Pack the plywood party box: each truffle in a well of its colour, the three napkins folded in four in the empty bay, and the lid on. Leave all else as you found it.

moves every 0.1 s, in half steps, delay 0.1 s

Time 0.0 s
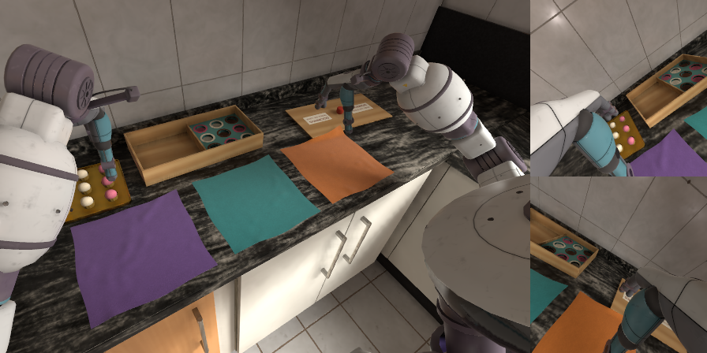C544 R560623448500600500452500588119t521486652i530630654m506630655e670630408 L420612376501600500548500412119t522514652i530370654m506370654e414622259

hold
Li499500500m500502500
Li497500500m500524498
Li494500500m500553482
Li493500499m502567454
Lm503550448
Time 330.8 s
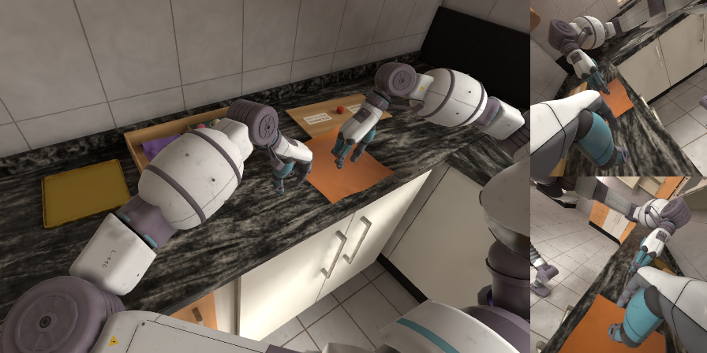C544 R572642418500600500416500446022t521529653i522587655m509555593e697616424 L528643390500600500416500446021t521471653i522413655m508446593e441614287

B494465500
B495466500
B495467500
B495469499
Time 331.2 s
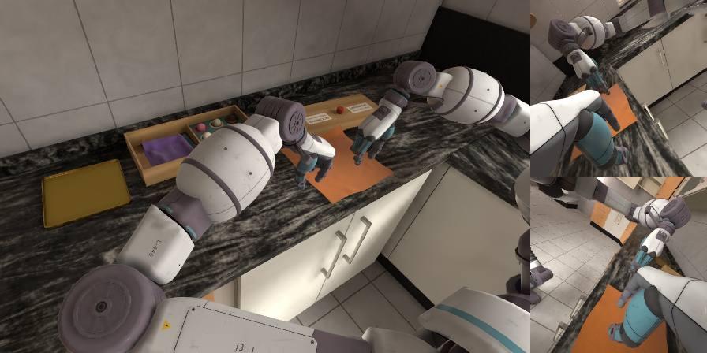C544 R586642423500600500416500446022t521529653i522587655m509555593e712616429 L542643395500600500416500446021t521471653i522413655m508446593e455614292

B496471500
B496473500
B496475500
B496477499
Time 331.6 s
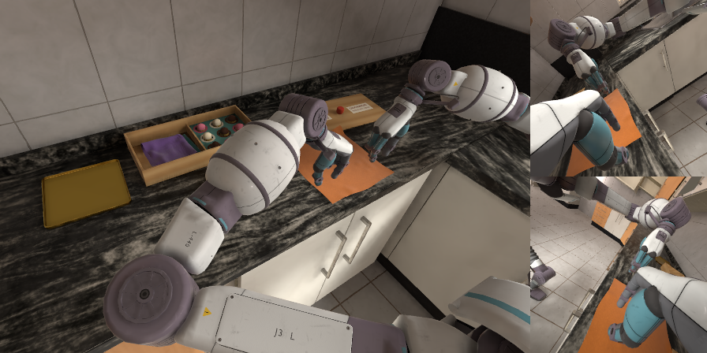C544 R598642427500600500416500446022t521529653i522587655m509555593e724616433 L554643399500600500416500446021t521471653i522413655m508446593e467614296

B497479500
B497481500
B498483500
B498485500
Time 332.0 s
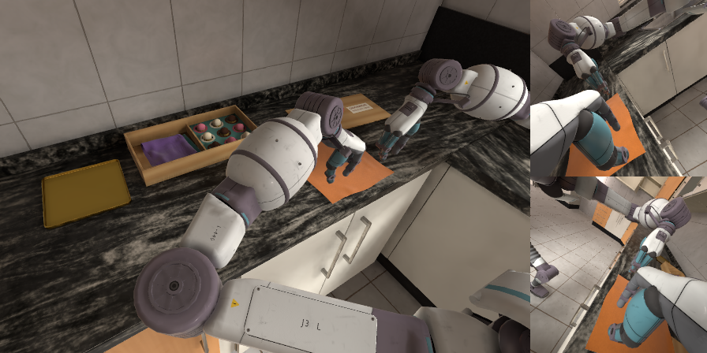C544 R606642430500600500416500446022t521529653i522587655m509555593e733616436 L563643402500600500416500446021t521471653i522413655m508446593e476614299

B498488500
B498490500
B499493500
B499495500
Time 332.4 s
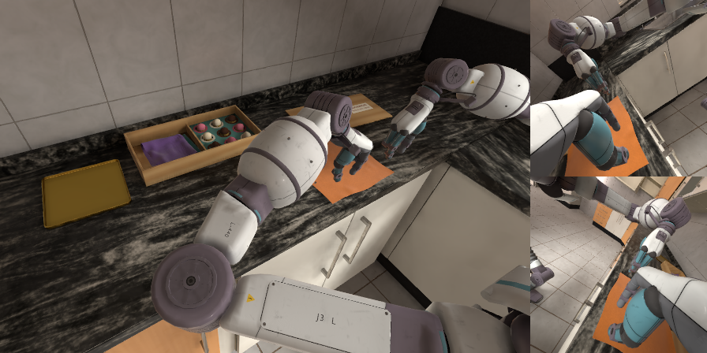C544 R611642432500600500416500446022t521529653i522587655m509555593e738616438 L567643404500600500416500446021t521471653i522413655m508446593e481614301

hold
hold
hold
R494522499 L496522499
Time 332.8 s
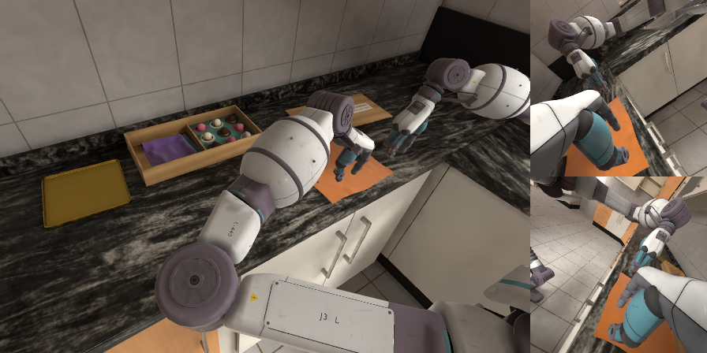C544 R612642432500600500416500446022t521529653i522587655m509555593e740616438 L568643404500600500416500446021t521471653i522413655m508446593e483614302

R490544500 L493544497
R488554500500498500500 L491556496500498500500
R488552500 L491554496
R491552498 L495552497e497516484
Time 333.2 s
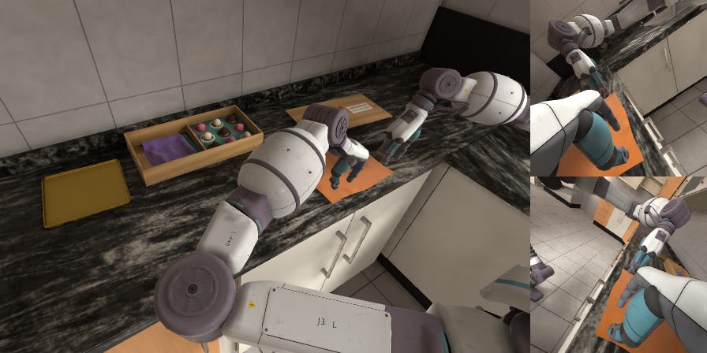C544 R610651432500600500416500445022t521529653i522587655m509555593e739619438 L567652403500600500416500445021t521471653i522413655m508446593e482618299

R496548499 L498550498
R500532500 L500530500
hold
hold
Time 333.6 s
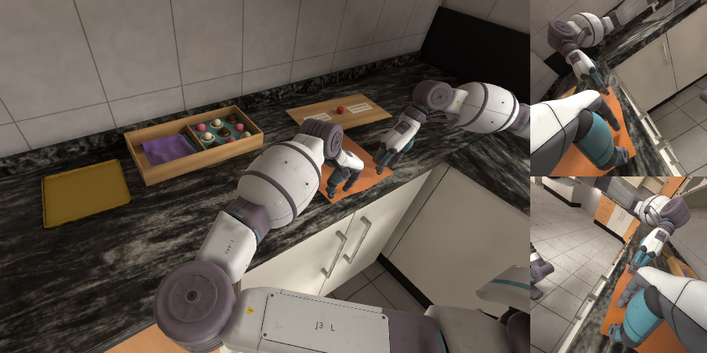C544 R609659432500600500416500445022t521529653i522587655m509555593e739623438 L566661403500600500416500445021t521471653i522413655m508446593e482621297

hold
hold
R500506500 L500506500
R500512500 L500512500
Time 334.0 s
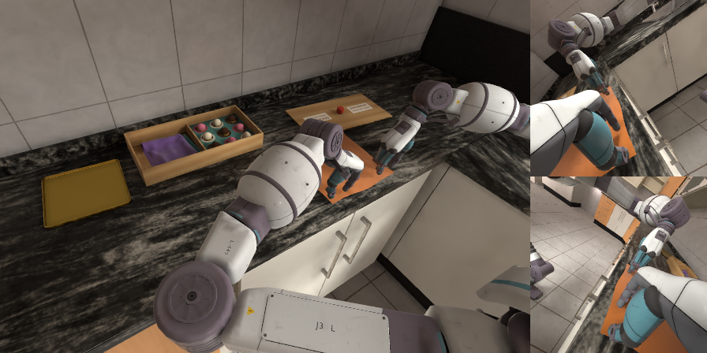C544 R609659432500600500416500445022t521529653i522587655m509555593e739623438 L566661403500600501416500445021t521471653i522413655m508446593e482621297

R500516500 L500514500
R500514500 L500512500
R500508500
hold
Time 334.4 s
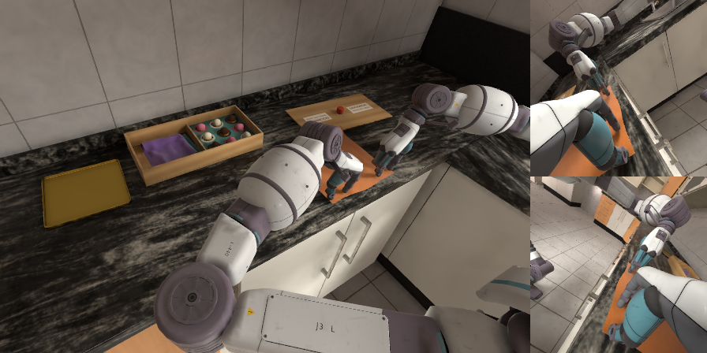C544 R609661432499600500416500445021t521529653i522587654m509555593e739625438 L566662403500600501417500445021t521471653i522413654m508446593e482622297

Lt501501500
hold
Rt500502500 Lt501498500
R498506500t500506500i500497500 L500510502t500495500i500504500
R496506499 L503510504
R493506497i500496500 L505510505
R493508497t500505500i500496500 L505510505t501494500i501504500
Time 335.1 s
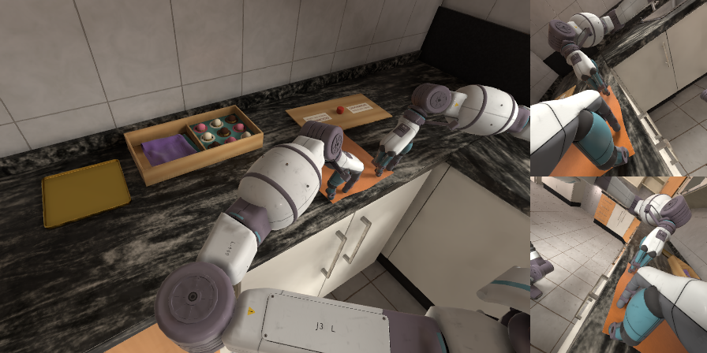C544 R609661431500600500416500445017t521532653i523585654m509555593e739625438 L567662403500600501417500445020t521471654i522415655m508446593e482622297

R493508497t500505500 L505510505i501504500
R493508497i500497501 L505510505t500493499i500504500
R493508497t500507499i500496500 L505510505t500492499i500504500
R493508497t500508499i500496500 L505510505i500504500
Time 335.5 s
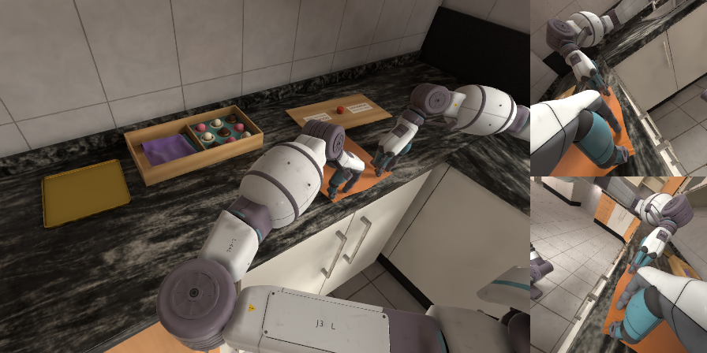C544 R608661431500600501416500445013t521534654i523580655m509555593e737625439 L568662404499600500417500445016t521469654i523419655m508446593e482622299

R496508499i500496500 L505510505i500503501
R496508499t500504500 L505510505t500495500i500504501
R496508499t500504500i500497500 L505510505t501495500i501504500
R495508497t500504500i500496500 L505510503t501495500i501505500
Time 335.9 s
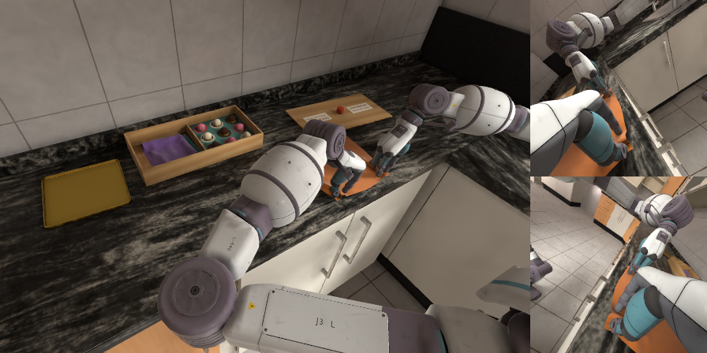C544 R606661430499600500416500445004t521540653i524575655m509555593e737625439 L569662405500600501417501445006t521463653i524425655m508446593e483622300

R495508497t500505500 L505510503t500494500i500505500
R493508497t500507499i500496500e494496501 L505510505
R493508497t501508499i501496500e496496501 L505512505t501492499i501505500
R493508497t501508499i501496500 L505512505t501490499i501506500
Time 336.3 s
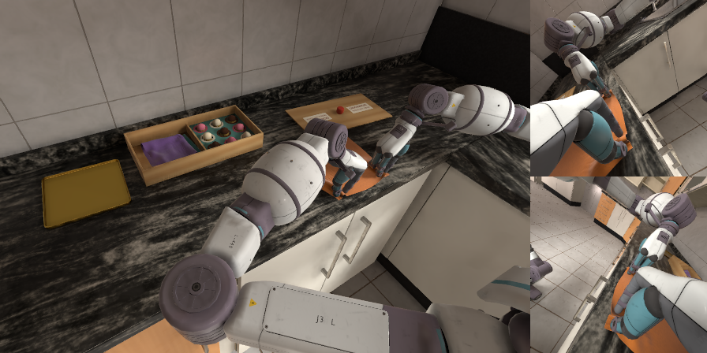C544 R606661429500600501416500445000t521542654i524570655m509555593e736624439 L570662405500600500417500445004t521462654i524430655m508446593e483622301

Ri500497501 Li501506500
Rt500505500i500497501 Lt501491498i501505499
Rt500505500i500496500 Lt502482495i502513496m501500498
Rt501505499i501496499 Lt502475493i503519493m501500496
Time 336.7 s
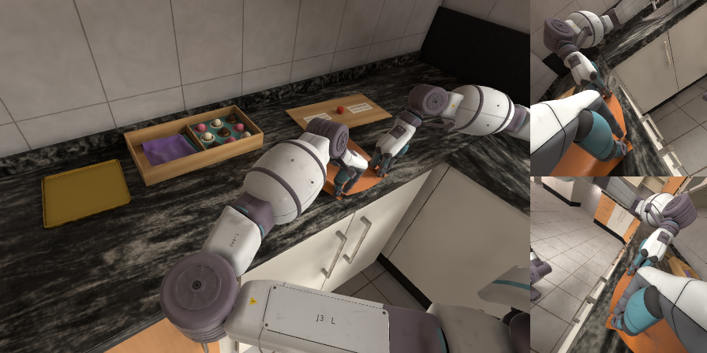C544 R605661429500600500416500445000t521546654i525567656m509555593e735624439 L570662405499600500417500445003t520462655i525432656m508446593e483622302

Rt501512496i502487496m500500497 Lt503473492i503522492
Rt502520493i504480492m500499496 Li503517493m500500496
Rt502523492i504478491 Lm500500496
R500504502i503479492m500500496 L501506504m500500496
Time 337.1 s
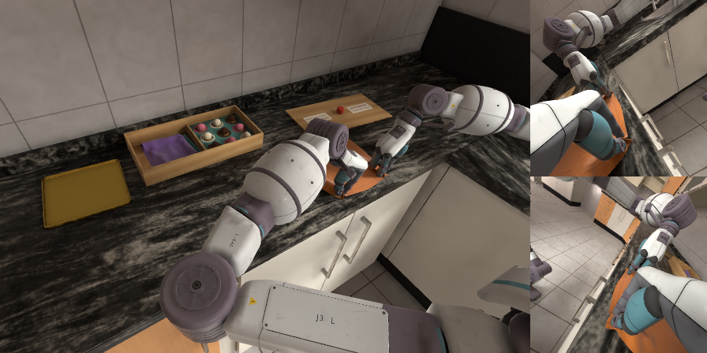C544 R605661429500600501416500445000t522546654i527566656m509554590e735624439 L570662405500600500417500445000t521455654i525436655m509446588e483622302

R498496502m500500496 L501498504m500500496
R496482503m500500496 L501486504m500500496
R498468502m500500496 L500470502m500500496
R500460500m500500496 L500462500m500500496
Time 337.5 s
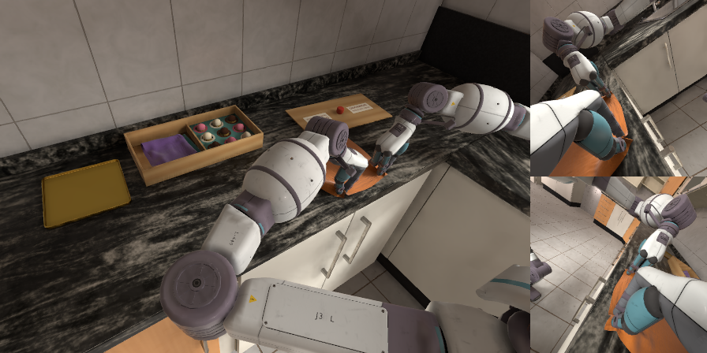C544 R605659429500600500416500445000t521546654i525565655m509554585e735623440 L570660406500600500416500445000t521455654i526436655m509446583e483622302

R500460500m500500496 L500460500m500499497
R498464500m500500496 L498464502e502480508
R496468503m500501497 L499468504m500498499e498480502
R498474502 L500476502
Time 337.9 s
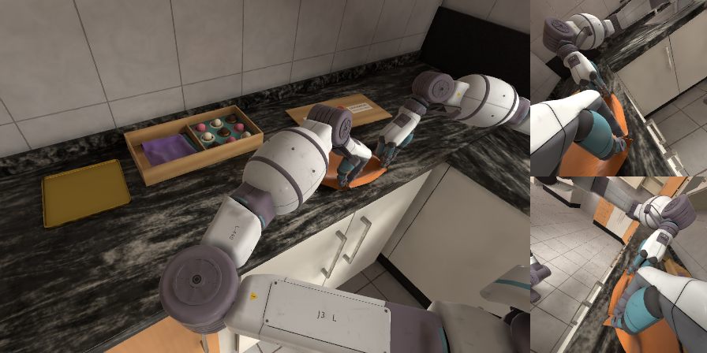C544 R605651429500600500416500445000t521546654i525565655m509554580e734620440 L570652406500600501416500445000t521455654i526436655m509445579e483618303

R500482500m500501499 L500482500
R500490500 L500488500
R500496500
hold
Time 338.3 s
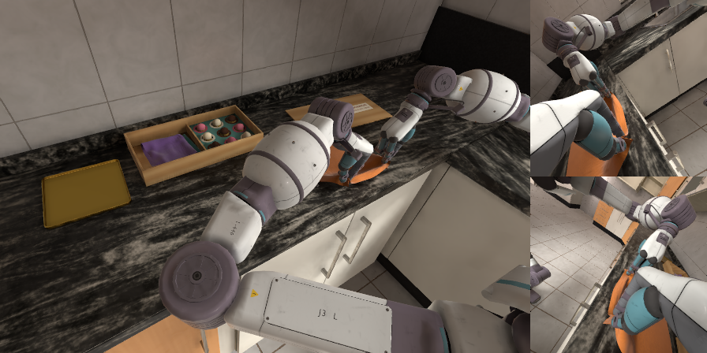C544 R604647430500600500416500445000t521546654i525565655m509555579e733619441 L570648406500600501416500445000t521455654i526436655m509444579e483616304

hold
hold
R498486502 L498486502
R497470505 L497470505
R495452507 L495452507
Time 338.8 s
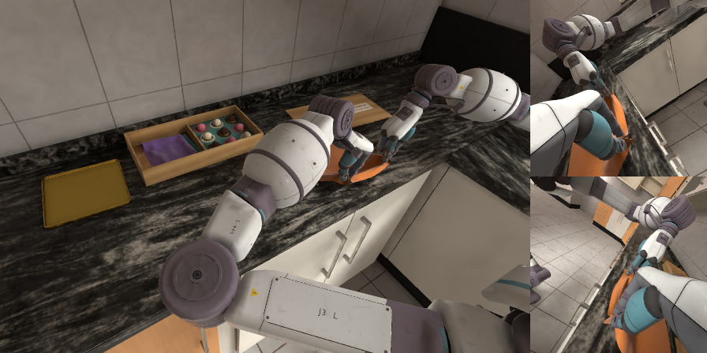C544 R604645430500600500416500445000t521546654i525565655m509555579e733618441 L570646407500600501416500445000t521455654i526436655m509444579e483616304

R495440507e485468505 L493440507
R496432509 L494432509
R496432509 L493434507e505470517
R494434509 L494434509e505466515
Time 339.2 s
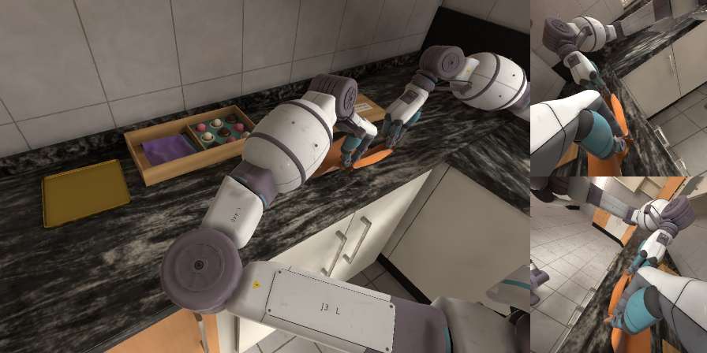C544 R603632432500600500417500445000t521546654i525565655m509555579e730612442 L568634408500600501416501445000t521455654i526436655m509444579e484611307

R495434507 L496432509e505468515
R499434504 L497432505e505472513
R502434500 L500434498e507468513
R505432495e494478501 L505434493e505468507
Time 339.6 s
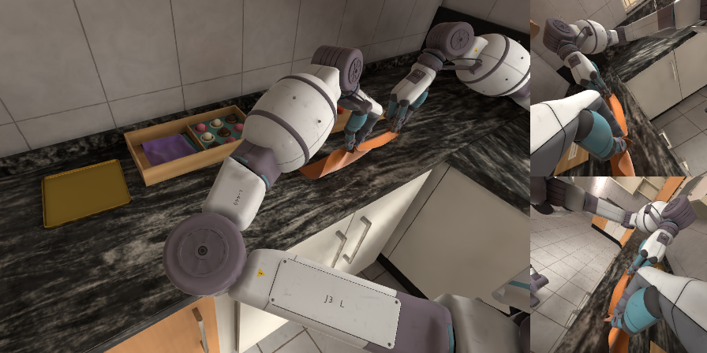C544 R603618433500600500416500445000t521546654i525565655m509555579e726606443 L567619410500600501417501445000t521455654i526436655m509444579e485605310

R508434490e492468500 L508434488e505470507
R508436488 L507436486
R508434488 L507434486
R508444488 L506444489e505472503
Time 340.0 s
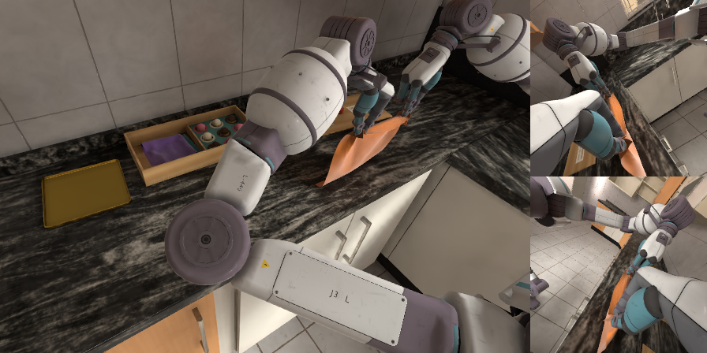C544 R604603431499600500416500445000t521546654i525565655m509555579e725599442 L569605407500600501417500445000t521455654i526436655m509444579e486598312

R508452490 L506452491e504472501
R505464495 L505464493
R504474497 L503474495
R502488498 L502488498
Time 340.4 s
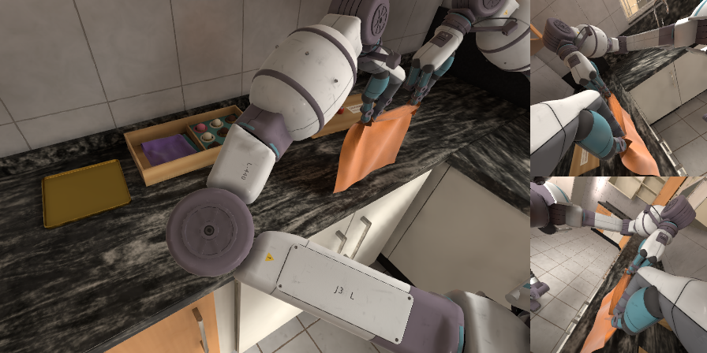C544 R606594429500600500416500445000t521546654i525565655m509555579e723594442 L570595405500600501416500445000t521455654i526436655m509444579e487593313

hold
hold
hold
hold
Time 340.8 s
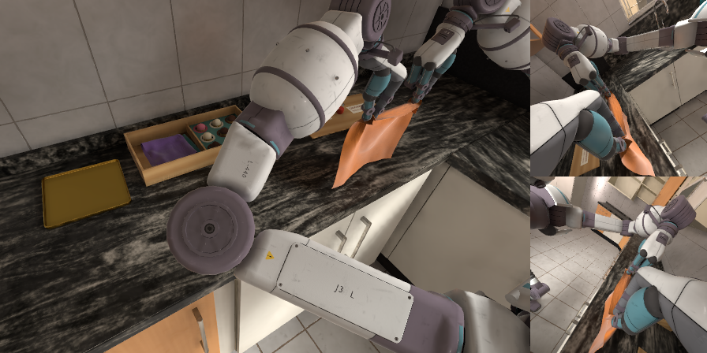C544 R606593429500600500416500445000t521546654i525565655m509555579e723593442 L570594405500600500416500445000t521455654i526436655m509444579e488592313

hold
hold
hold
hold
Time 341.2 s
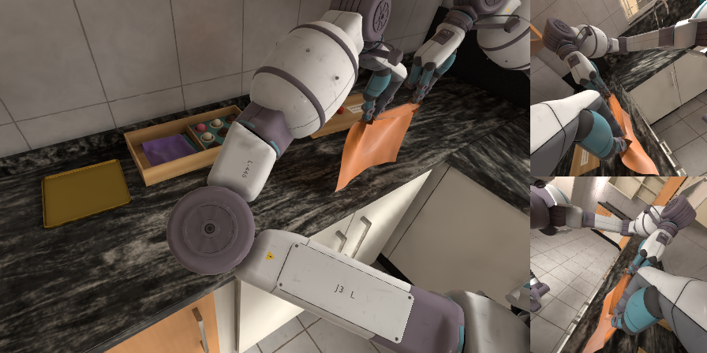C544 R606593429500600500416500445000t521546654i525565655m509555579e723593442 L570594405500600501416500445000t521455654i526436655m509444579e488592313

hold
hold
hold
hold
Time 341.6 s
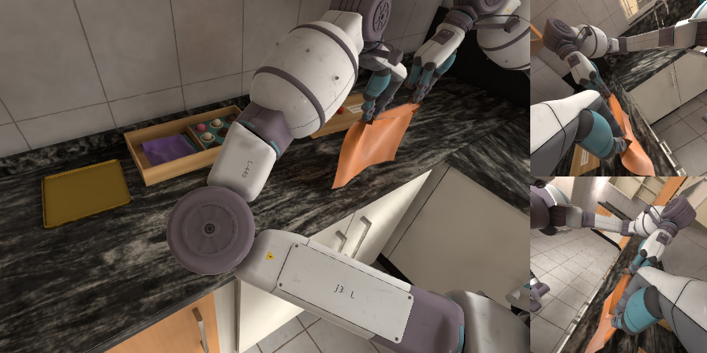C544 R606593429500600500416500445000t521546654i525565655m509555579e723593442 L570594405500600501416500445000t521455654i526436655m509444579e488592313

hold
hold
hold
hold
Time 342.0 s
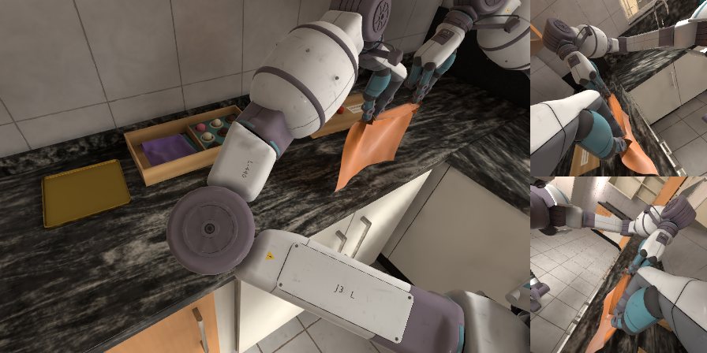C544 R606593429500600500416500445000t521546654i525565655m509555579e723593442 L570594405500600501416500445000t521455654i526436655m509444579e488592313

hold
hold
hold
hold
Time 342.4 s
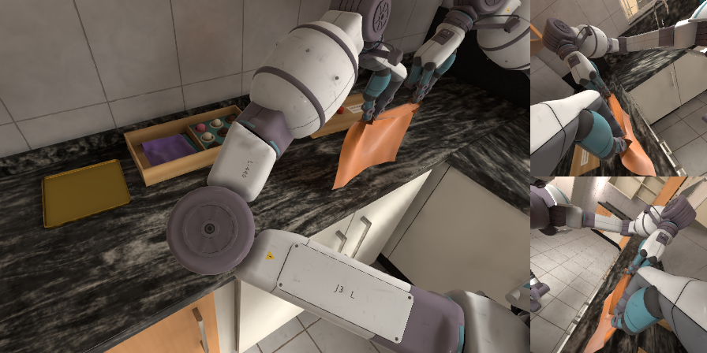C544 R606593429500600500416500445000t521546654i525565655m509555579e723593442 L570594405500600501416500445000t521455654i526436655m509444579e488592313

hold
hold
hold
hold
hold
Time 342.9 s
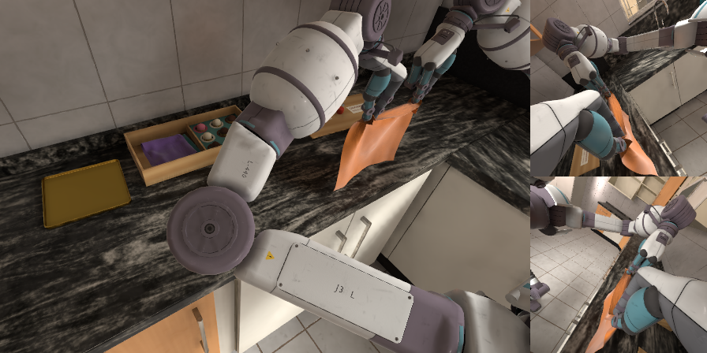C544 R606593429500600500416500445000t521546654i525565655m509555579e723593442 L570594405500600501416500445000t521455654i526436655m509444579e488592313

hold
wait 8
R497508507 L495510507
R491520514 L491520514
R483532526 L483532526
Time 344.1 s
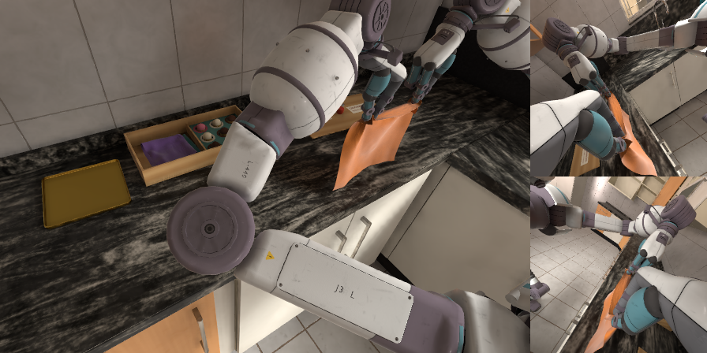C544 R606593429500600500416500445000t521546654i525565655m509555579e723593442 L570595406500600501416500445000t521455654i526436655m509444579e488592313

R478538533 L478538533
R475540538 L475540538
R475540538 L475540538e498516511
R476538535 L476540535e502514510
